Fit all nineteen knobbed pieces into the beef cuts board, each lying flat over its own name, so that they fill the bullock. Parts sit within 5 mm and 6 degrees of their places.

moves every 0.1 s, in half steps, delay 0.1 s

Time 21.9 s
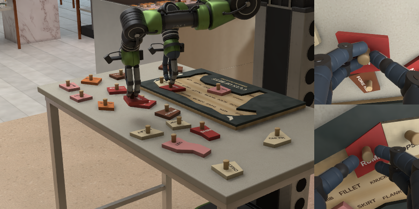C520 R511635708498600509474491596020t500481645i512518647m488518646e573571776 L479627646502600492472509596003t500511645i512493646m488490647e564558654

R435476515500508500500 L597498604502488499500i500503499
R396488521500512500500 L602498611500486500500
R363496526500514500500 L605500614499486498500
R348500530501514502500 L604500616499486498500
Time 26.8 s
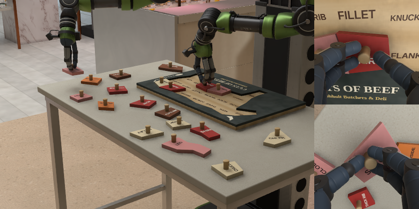C520 R417627726501600509508491599002t500490645i512510646m488510646e503561751 L542639714508600494454509588019t500518645i512483646m488482647e624574665

R635498460 L493460473497494503500
R646498455 L474476439496488506500
R650498453 L456488403496482506500
R652498453 L439496374497478503500
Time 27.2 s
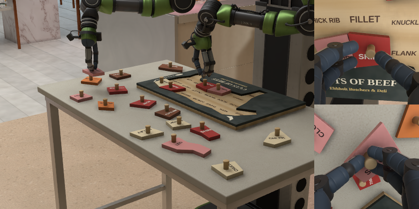C520 R439627719501600509508491599002t500490645i512510646m488510646e524570752 L540631709506600494451509587021t500519645i512481646m488481647e625574665

R650500453 L433498359499476503500
R650500455 L428500352498474501500
R650500455 L429500350498474501500
R650498455 L427498349496472502500
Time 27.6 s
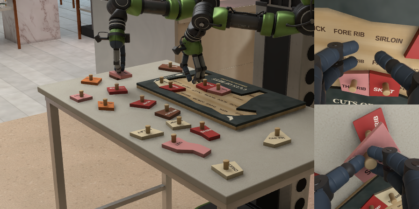C520 R466627711501600510508490599002t500490645i512509646m488510646e547575756 L528631686506600494439508579021t500519645i512482646m488481647e622575668

R650498455 L428498348498472501500
R650500455 L428500348498474501500
R647500457 L427498349498474501500
R639500458 L427498351498474501500
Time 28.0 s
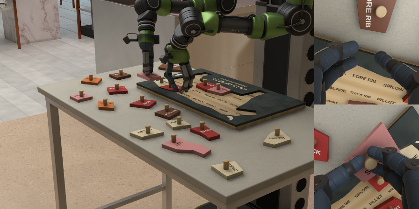C520 R492627702501600510508490599002t500490645i512509646m488510646e563574766 L515631659507600495427508567021t500519645i512482646m488481647e609575667

R625500462 L427498351498472501500
R604500469 L427498351498472501500
R581504476 L428500352498474501500
R553522486 L435506364498476501500
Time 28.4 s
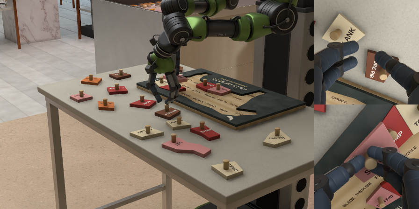C520 R515627695500600510508490599002t500490645i512509646m488510646e566572778 L502631633508600496416508554021t500519645i512482646m488481647e592571658

R531540491 L447516386498480501500
R516544497 L465524424498486501500
R509536501 L482526458498492501500
R503520503498502501500 L494518485
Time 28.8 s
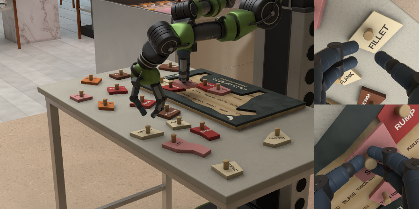C520 R522633693501600510508490599002t500490645i512509646m488510646e565571781 L492634611508600497410509543021t500519645i512482646m488481647e578564647

L498506496
hold
hold
hold
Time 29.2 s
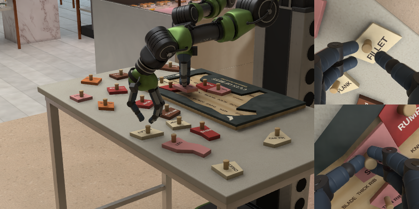C520 R522635693501600509509491599002t500490645i512509646m488510646e565571781 L491636609508600497410509542021t500519645i512482646m488481647e576563646

hold
hold
hold
hold
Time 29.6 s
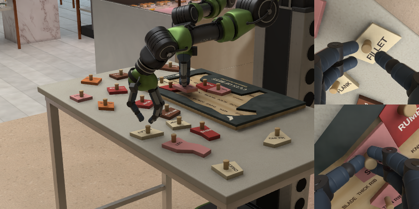C520 R522635693501600509509491599002t500490645i512509646m488510646e565571781 L490636609508600497410509542021t500519645i512482646m488481647e576563646

R501500502
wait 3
R502504499502496499500 L502512499
R501510497 L503526501498500501500
R501516497502496499500 L503536501
